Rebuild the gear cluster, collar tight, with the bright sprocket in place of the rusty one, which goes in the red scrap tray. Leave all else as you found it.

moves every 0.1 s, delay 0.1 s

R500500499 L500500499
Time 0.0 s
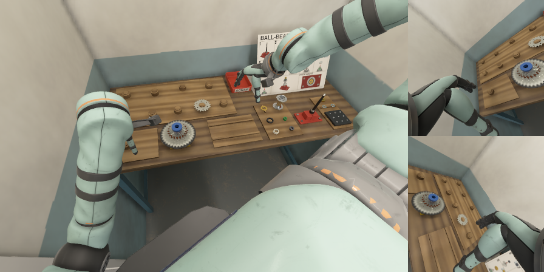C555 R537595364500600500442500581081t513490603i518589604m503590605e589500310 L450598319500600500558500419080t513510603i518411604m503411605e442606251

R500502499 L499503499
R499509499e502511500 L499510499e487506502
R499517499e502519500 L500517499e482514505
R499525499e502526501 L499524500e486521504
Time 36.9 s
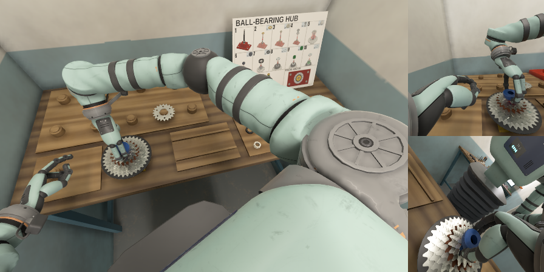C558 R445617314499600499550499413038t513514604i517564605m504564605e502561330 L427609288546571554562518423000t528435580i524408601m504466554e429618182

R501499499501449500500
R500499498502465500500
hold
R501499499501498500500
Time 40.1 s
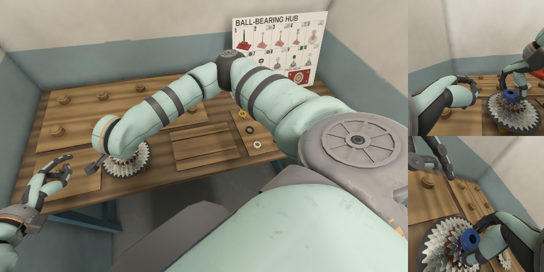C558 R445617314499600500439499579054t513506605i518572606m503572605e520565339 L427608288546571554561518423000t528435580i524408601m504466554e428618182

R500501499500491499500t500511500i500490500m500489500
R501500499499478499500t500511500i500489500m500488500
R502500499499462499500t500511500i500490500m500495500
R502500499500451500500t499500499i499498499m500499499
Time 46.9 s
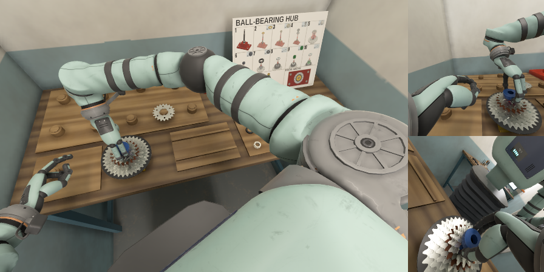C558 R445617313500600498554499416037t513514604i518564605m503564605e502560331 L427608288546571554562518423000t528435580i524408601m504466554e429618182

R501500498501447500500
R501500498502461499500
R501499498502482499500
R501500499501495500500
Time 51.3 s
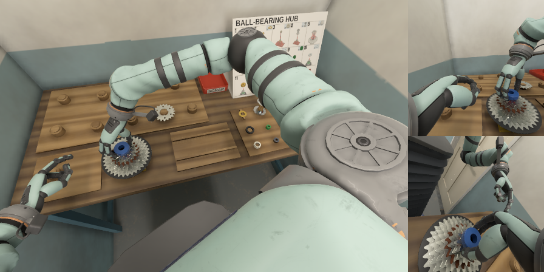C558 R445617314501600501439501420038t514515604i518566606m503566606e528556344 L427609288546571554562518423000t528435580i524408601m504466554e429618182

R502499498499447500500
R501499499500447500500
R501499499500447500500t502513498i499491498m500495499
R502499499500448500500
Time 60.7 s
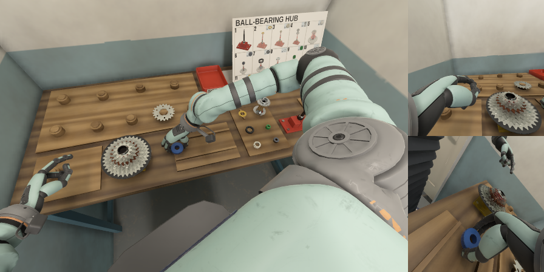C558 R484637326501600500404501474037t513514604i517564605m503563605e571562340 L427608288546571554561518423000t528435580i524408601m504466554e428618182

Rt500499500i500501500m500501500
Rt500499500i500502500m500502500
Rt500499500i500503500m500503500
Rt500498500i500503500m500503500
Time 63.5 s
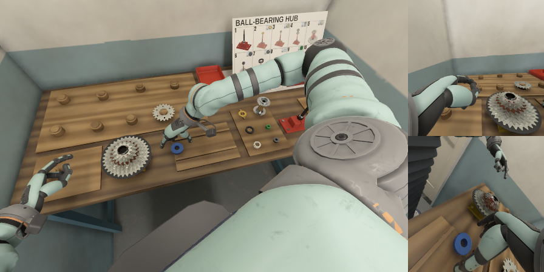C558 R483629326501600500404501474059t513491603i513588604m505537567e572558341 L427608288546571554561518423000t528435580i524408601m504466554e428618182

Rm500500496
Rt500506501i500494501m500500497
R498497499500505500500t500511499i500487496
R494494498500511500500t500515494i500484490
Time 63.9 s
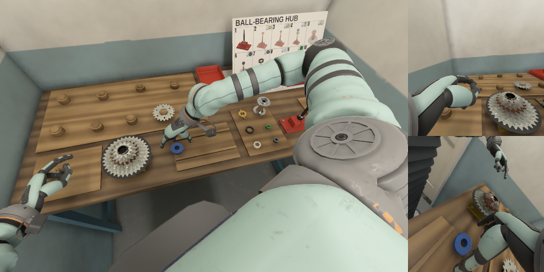C558 R483629326501600500403501477053t513494604i513582604m505537563e572558341 L427608288546571554561518423000t528435580i524408601m504466554e428618182

R490491495500516500500t500512490i500493494
R487489494500520500500t500504495i500497494
R486488494500523500500t500503495
R486487495500524500500t500503501i500494498m500500499
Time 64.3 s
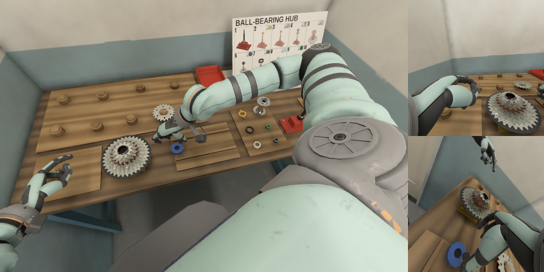C558 R479625324501600500400501501037t513505596i513573596m505537563e570560341 L427608288546571554561518423000t528435580i524408601m504466554e428618182

R485486495500524501500t500500498i500499498
R485487494500525501500t500502500i500498500
R485487495500525501500t500506499i501495499m500500498
R485488495500524500500t499500500i500500499m500500501
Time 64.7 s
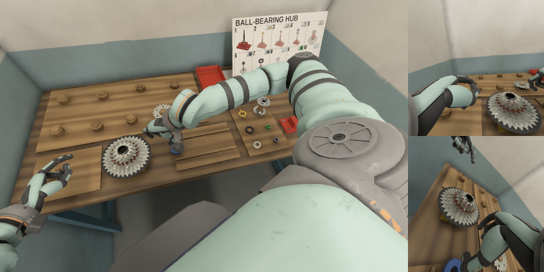C558 R472619322500600499407501537034t513507595i513570594m505537562e564566341 L427608288546571554561518423000t528435580i524408601m504466554e428618182

R482489493500522500500t500502500i500497499m500500499
R478491492501520500500t500504499i500495498m500500497
R468494489501513500500t500498497i500503500m500500501e451504499
R457496486
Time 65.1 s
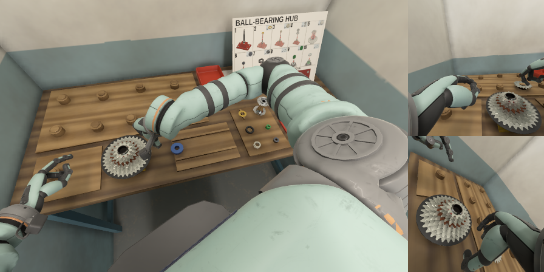C558 R463615319500600500423500564027t513511595i513565593m505537560e548571342 L427608288546571554562518423000t528435580i524408601m504466554e428618182

R458499486
R466503488
R480508493t500499500
R493512497
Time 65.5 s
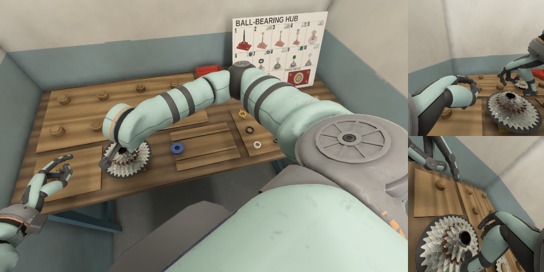C558 R446615314501600500424500565034t513507592i513571594m505537563e528572339 L427609288546571554562518423000t528435580i524408601m504466554e429618182

R500510499
hold
hold
hold
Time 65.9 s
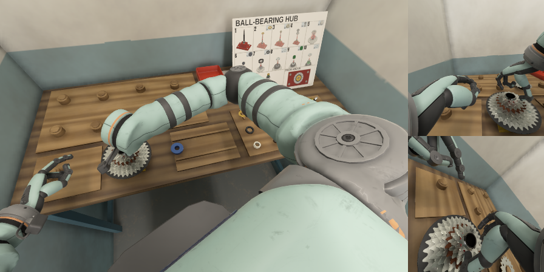C558 R445618314500600500424500565034t513507593i513571594m505537563e527575338 L427609288546571554561518423000t528435580i524408601m504466554e428618182

hold
R501503500
R501507500
R501507499
R501506499
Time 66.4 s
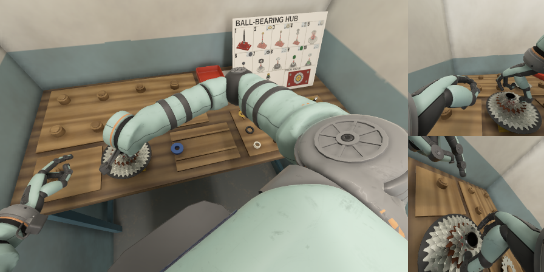C558 R445620314500600500424500565034t513507593i513571594m505537563e527576338 L427609288546571554561518423000t528435580i524408601m504466554e428618182

R501504499
R500503499
hold
R501500500t502500500
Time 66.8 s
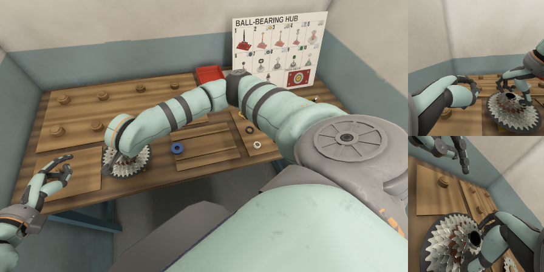C558 R445622314500600500424500565034t513507593i513571594m505537563e527577337 L427609288546571554561518423000t528435580i524408601m504466554e428618182

hold
hold
hold
Rt499505498i500495498
Rt499506498
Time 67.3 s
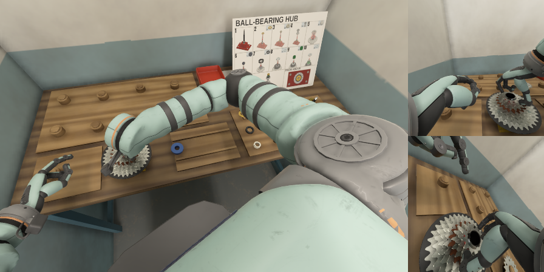C558 R445622314500600500424500565033t514508592i513571593m505537563e527577337 L427609288546571554561518423000t528435580i524408601m504466554e428618182

hold
Rt499500500i500500501
Rt499502500i500497500m500500498
Rt499503500i500495500m500500497
Rt500506499i501493498
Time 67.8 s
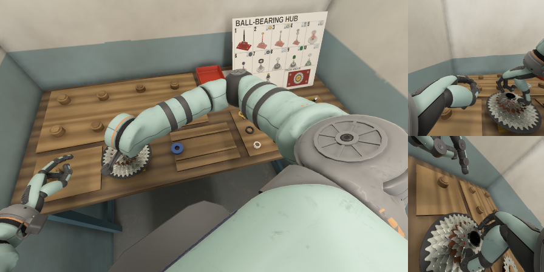C557 R445621314500600500424500565029t514511591i513569592m505537562e527577337 L427609288546571554561518423000t528435580i524408601m504466554e428618182

Rt500507499m500500497
Rt500508498i501492497m500500497
hold
Rm500500497
Ri501492498
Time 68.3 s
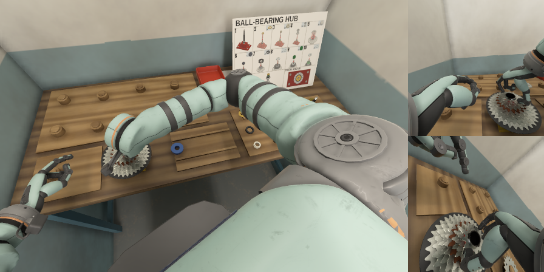C558 R445622314500600500424500565029t514511591i513569592m505537557e527577337 L427609288546571554561518423000t528435580i524408601m504466554e428618182

hold
Rm500500498
hold
hold
Rm500501498
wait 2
R500499500
R500497500
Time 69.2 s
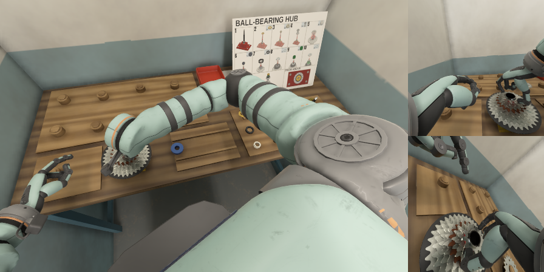C557 R445621314500600500424500565029t514511591i513569592m505538553e527577337 L427609288546571554561518423000t528435580i524408601m504466554e428618182

R501496499
R501494499
R500493499
R500492499
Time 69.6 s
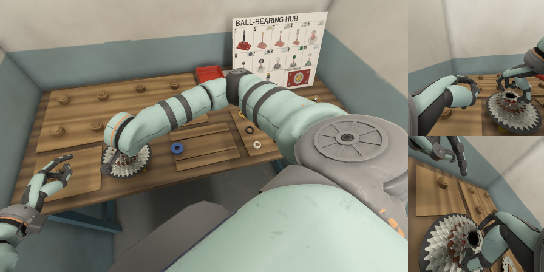C558 R445620314500600500424500565029t514512591i513569592m505538553e527576338 L427609288546571554561518423000t528435580i524408601m504466554e428618182

R501491500
R501492500
R501495499
hold
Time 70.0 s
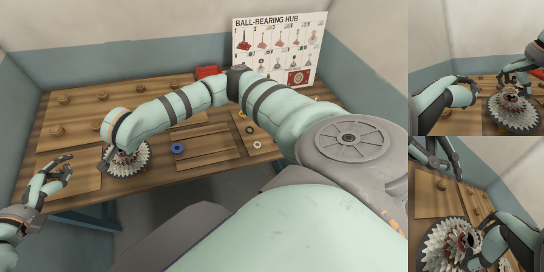C558 R445616314500600500424500565029t514512591i513569592m505538553e527574338 L427609288546571554561518423000t528435580i524408601m504466554e428618182

hold
hold
hold
R503500509
R507500521
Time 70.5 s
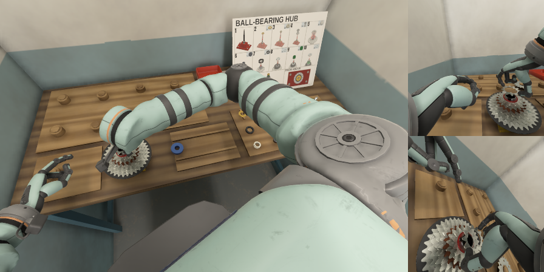C558 R445616314500600500424500565029t514512591i513569592m505538553e527574338 L427609288546571554561518423000t528435580i524408601m504466554e428618182

R511500533501500499500
R514501541
R516502546
R517504548501500500500
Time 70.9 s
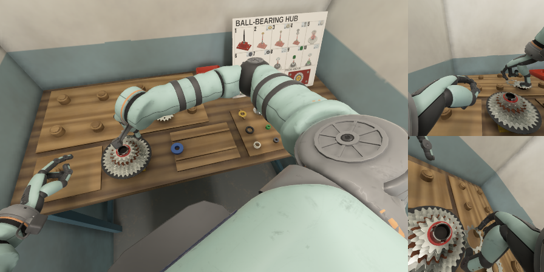C558 R451616333501600501424500565029t514512591i513569592m505538553e539570342 L427609288546571554561518423000t528435580i524408601m504466554e428618182

R517507548
R517509548
R517509547e520493502
R518509547t498506498e516493502
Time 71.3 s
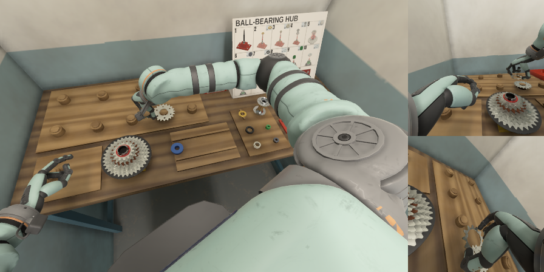C558 R458619352501600501424500565029t514512591i513569592m505538553e548569343 L427609288546571554561518423000t528435580i524408601m504466554e428618182

R518509547
R517510547
R517510547
R518510547
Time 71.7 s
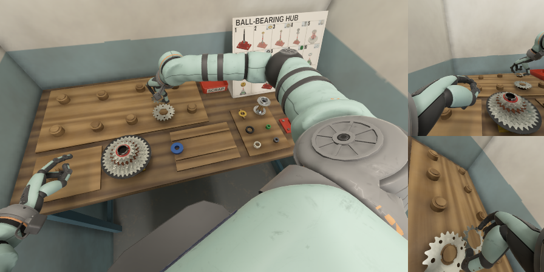C558 R465623373501600501424500565029t513512591i513570592m505538553e554566343 L427608288546571554561518423000t528435580i524408601m504466554e428618182

R517509545
R515508542
R513507535
R511506528
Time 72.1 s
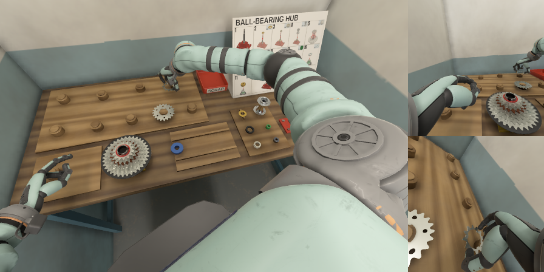C558 R472627393501600501424500565029t513512591i513570592m505538553e553566343 L427608288546571554561518423000t528435580i524408601m504466554e428618182

R508504520
R505502513
R503501506
R501500501
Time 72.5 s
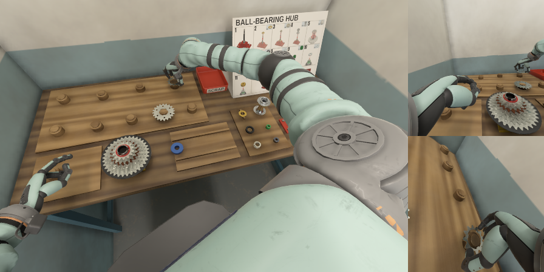C558 R475629401501600501424500565029t513512591i513570592m505538553e550567343 L427608288546571554561518423000t528435580i524408601m504466554e428618182

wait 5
R500499499
hold
hold
R500500499
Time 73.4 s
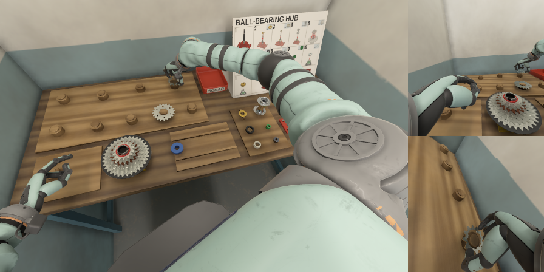C558 R475629401501600501424500565029t513512591i513570592m505538553e549567343 L427608288546571554561518423000t528435580i524408601m504466554e428618182

hold
R500500500
R499504506498501499500
R498507511496502498500t500506498i501491499
R498508512496501498500
R498508511496501499500
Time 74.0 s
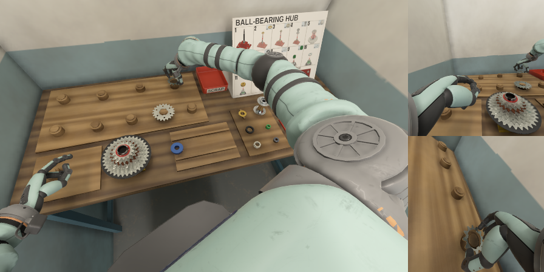C558 R474631404503600498425503566029t513512591i513570592m505538553e544568343 L427608288546571554561518423000t528435580i524408601m504466554e428618182

R499507506497501499500
R500505501499500498500
R500503500
R501503500
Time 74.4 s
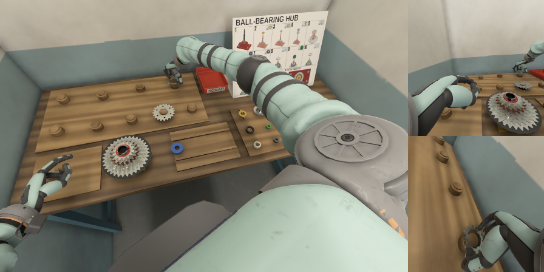C558 R474634407505600493426508566029t513512591i513570592m505538553e536570342 L427608288546571554561518423000t528435580i524408601m504466554e428618182

R501502498
hold
R502499498
R502499498
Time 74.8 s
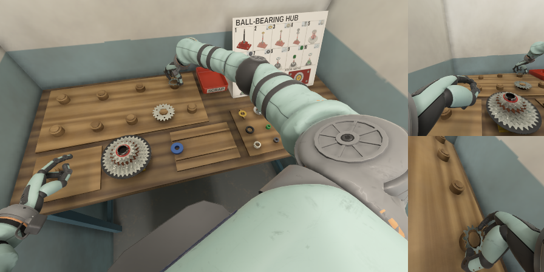C558 R474635407505600493426508566029t513512591i513570592m505538553e535570341 L427608288546571554561518423000t528435580i524408601m504466554e428618182

R502501498503501504500
R501501498506501506500
R501501499504500505500
R500502500
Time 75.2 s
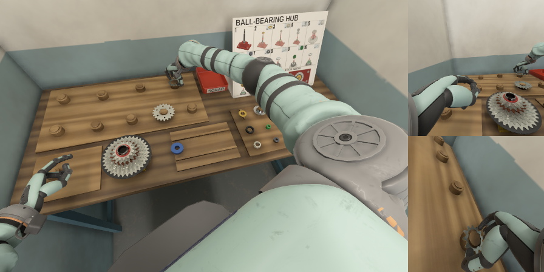C558 R474635406501600498426502567029t513512591i513570592m505538553e541571342 L427608288546571554561518423000t528435580i524408601m504466554e428618182

hold
hold
hold
hold
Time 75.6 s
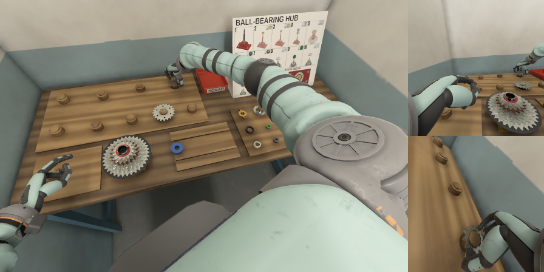C558 R474635407498600499426500567029t513512591i513570592m505538553e541572342 L427608288546571554561518423000t528435580i524408601m504466554e428618182

Rt500503499i500495499
Rt500500501i500499500
Rt500499500i500501501
Rt499498501i500502503
Rt500497501i500503504
Rt500496502i500503505
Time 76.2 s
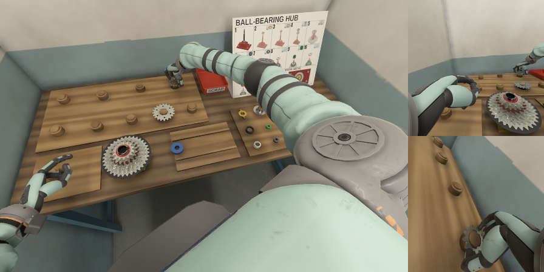C558 R474635407498600499426500567030t513511591i512571593m505538553e541572342 L427608288546571554561518423000t528435580i524408601m504466554e428618182

Ri500503503
Rt500497503i500501501m500500501
Ri500499498m500499505
Rt500498501m500498506
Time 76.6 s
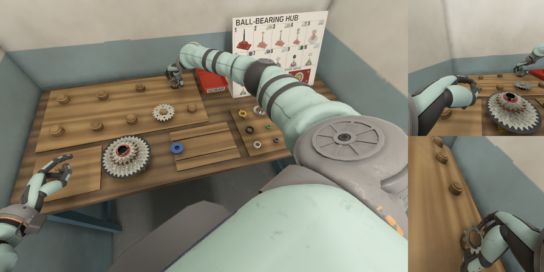C558 R474635407499600499426500567037t513507594i512574598m505538553e541572341 L427608288546571554561518423000t528435580i524408601m504466554e428618182

R500494498m500499506
R499484495m500500505
R496480484501499500500
R491483468m500500503e522486504
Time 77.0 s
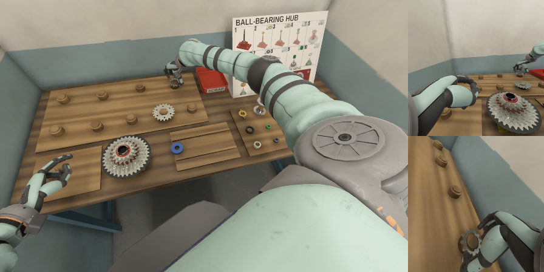C558 R474631405499600499426499567037t513506595i512573596m505536560e543570342 L427608288546571554561518423000t528435580i524408601m504466554e428618182

R487487456500498500500e520487503
R485489451
R485490450499498499500
R485490450499497499500
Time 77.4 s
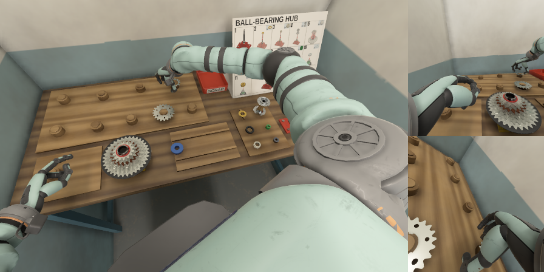C558 R468625386499600500424499565037t513505595i512573596m505536562e552565344 L427608288546571554561518423000t528435580i524408601m504466554e428618182

R485489451
R485489451499498500500
R485489450499498500500
R485490450500498500500
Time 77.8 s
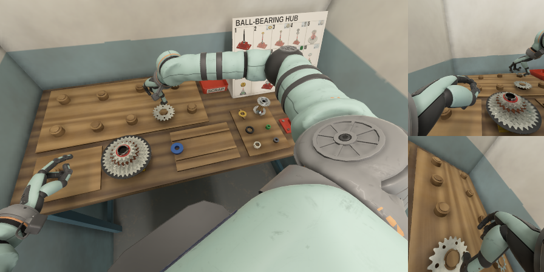C558 R461620365499600500422500563037t513505595i512573596m505536562e553564344 L427608288546571554561518423000t528435580i524408601m504466554e428618182

R485490451500498500500
R485489452499497499500
R485490451
R485492451500498500500
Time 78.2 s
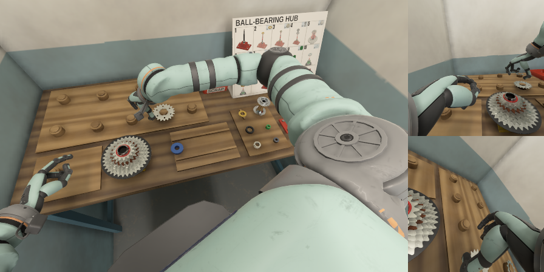C558 R454616343500600500420500560037t513505595i512573596m505536562e547565344 L427608288546571554561518423000t528435580i524408601m504466554e428618182

R485494451
R485497451e469504496
R487500456
R489504463
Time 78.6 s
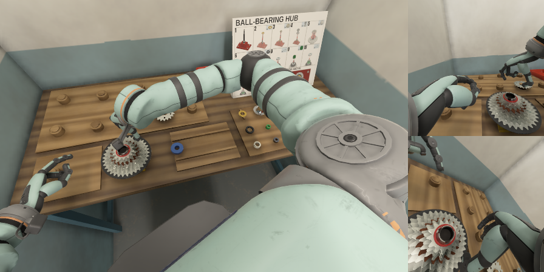C558 R448614322500600500419500559037t513505595i512573596m505536562e535567342 L427608288546571554561518423000t528435580i524408601m504466554e428618182

R493508475
R498512489
R500511498
R501506500
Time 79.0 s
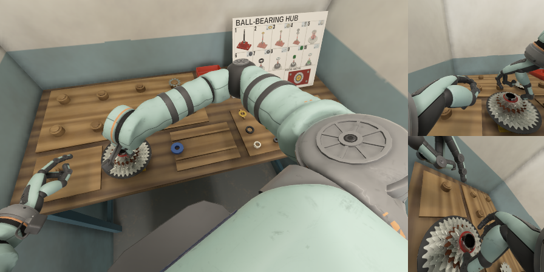C558 R445617314500600500419500559037t513505595i512573596m505536562e528571340 L427608288546571554561518423000t528435580i524408601m504466554e428618182

hold
hold
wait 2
R500503499
R500506499
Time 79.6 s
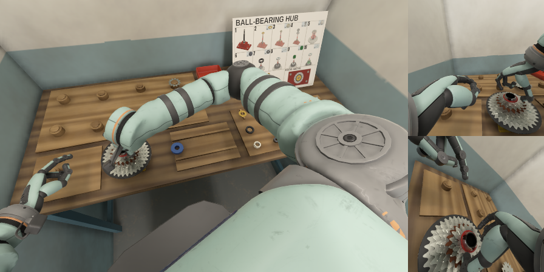C558 R445618314500600500419500559037t513505595i512573596m505536562e528572339 L427608288546571554561518423000t528435580i524408601m504466554e428618182

R501507499
R501506500
R501504500
R501503499
